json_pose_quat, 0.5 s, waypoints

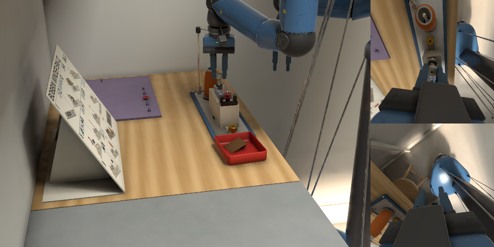R 258 -186 911, 0 0 -100, -94 -34 0, 33. L 362 82 950, 0 0 -100, -92 -38 0, 23. Base. Camera -351 1471 1480, 47 -78 -41, -86 -51 -3
{"right": {"position": [0.258, -0.186, 0.911], "rotation": [0.001, 0.819, -0.574, 0.001], "gripper": 0.033}, "left": {"position": [0.362, 0.082, 0.950], "rotation": [0.001, 0.832, -0.555, 0.002], "gripper": 0.023}, "base": [0.000, 0.000, 0.000]}

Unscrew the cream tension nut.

{"right": {"position": [0.258, -0.186, 0.912]}, "left": {"position": [0.361, 0.082, 0.951], "rotation": [0.000, 0.999, -0.047, 0.002], "gripper": 0.000}}
